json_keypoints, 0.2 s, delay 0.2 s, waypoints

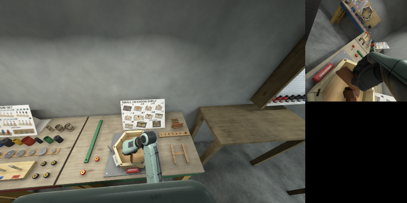R -94 393 151, -2 22 -97, -100 -5 1, 2, tips 20 46 148, 30 67 149, 9 67 150, -14 52 68. Base. Head 86 42. Camera 36 84 902, 5 74 -67, 100 -7 0
{"arm": {"points": [-90.9, 365.8, 267.6, -82.9, 393.1, 150.5, -104.5, 392.0, 150.7], "thumb": [19.9, 46.3, 148.4], "index": [30.3, 67.4, 149.5], "middle": [9.4, 66.6, 150.1], "ring": [-14.2, 52.1, 67.5]}, "base": [0.0, 0.0, 0.000], "head": [1.501, 0.733]}

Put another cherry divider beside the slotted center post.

{"arm": {"points": [-90.9, 365.5, 240.7, -83.6, 392.8, 123.6, -103.9, 391.7, 123.9], "thumb": [24.2, 79.6, 133.3], "index": [27.1, 50.5, 142.4], "middle": [6.7, 49.0, 141.0], "ring": [-14.3, 52.2, 67.5]}, "base": [0.1, 0.0, 0.000], "head": [1.500, 0.733]}
